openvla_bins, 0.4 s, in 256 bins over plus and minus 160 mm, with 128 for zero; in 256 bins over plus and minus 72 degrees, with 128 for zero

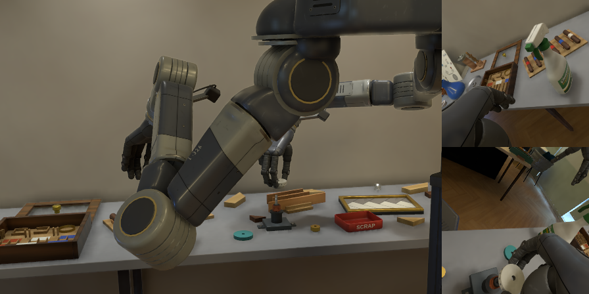R 153 88 1371, 3 98 20, -64 17 -75, 37, tips 15 20 124, 23 72 125, 7 72 125, -9 41 58, -21 40 53. L -130 63 1052, 4 98 19, 60 13 -79, 96, tips 15 12 123, 21 -106 124, 4 -106 125, -13 -107 122, -28 -104 102. Base. Camera 487, -3 -98 -20

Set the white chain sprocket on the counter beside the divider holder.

173 124 151 128 131 129 58 128 128 128 128 128 128 128 128 128 127 129 127 128 129 127 128 128 128 128 128 128 255 128 128 128 128 128 128 128 128 128 128 128 128 128 128 128 128 128 128
